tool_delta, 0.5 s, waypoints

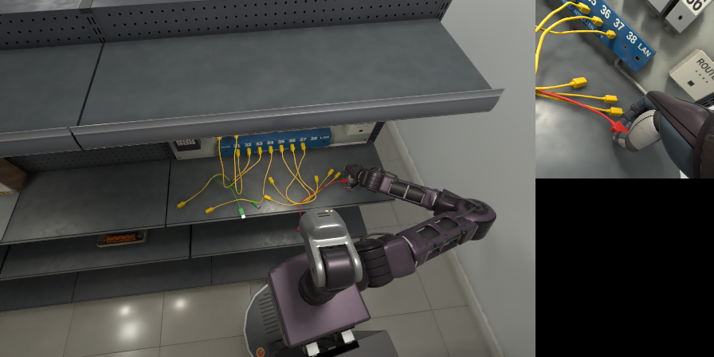R 306 920 524, -5 100 5, -18 -6 98, 12, tips 14 26 104, 15 51 105, 3 49 105, -10 44 102, -24 46 92. Base. Camera 2001, -1 87 50, 100 1 0

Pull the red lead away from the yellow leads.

R454495438479482493489t500528488i502481492m500492497r500497499l500500500 B500500500
